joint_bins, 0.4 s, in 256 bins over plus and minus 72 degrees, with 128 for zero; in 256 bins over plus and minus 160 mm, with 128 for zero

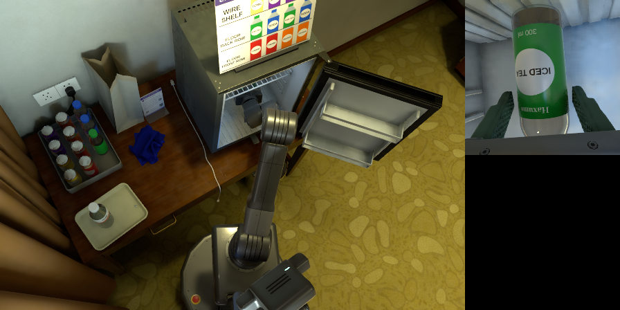R joints 12 49 86 143 28 -153, 756 -26 905, 93 10 -35, -10 99 0, 66. Torso joints 399. Base. Camera -166 204 2343, 38 -10 -92, -6 -99 9

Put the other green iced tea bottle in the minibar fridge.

141 121 144 117 140 130 153 128 128 128 128
